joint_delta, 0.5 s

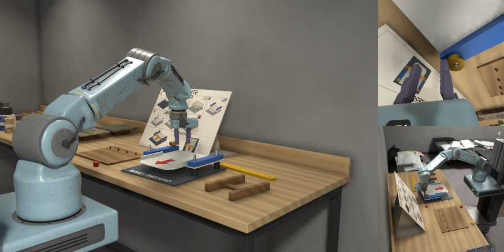R joints -12 61 17 55 -38 78 -63, 703 225 76, 0 0 -100, -93 36 0, 36. Torso joints 489. Base. Camera -348 -861 379, 71 69 -16, 70 -71 1

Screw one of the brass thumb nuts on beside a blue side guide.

R516453507607517431540500 B500500500
